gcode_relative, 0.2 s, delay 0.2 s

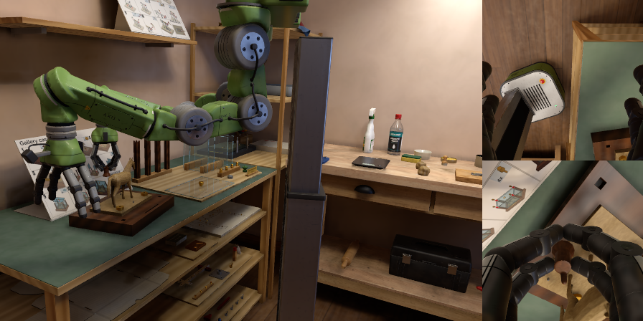R 605 -122 979, -2 4 -100, -88 -47 0, 0, tips 18 -6 146, 18 7 146, -18 15 146, -18 -16 146. L 440 450 1046, 0 0 -100, 92 -39 0, 126, tips 18 74 147, 18 -74 147, -18 -74 147, -18 74 147. Base. Camera -18 1244 1356, 8 -97 -23, -99 -10 4

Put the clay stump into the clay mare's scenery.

T1 G91 G1 X-2.8 Y34.0 Z-10.9 A-0.7 B-0.5 C13.5 S0.1
T2 G91 G1 X0.0 Y0.3 Z-0.1
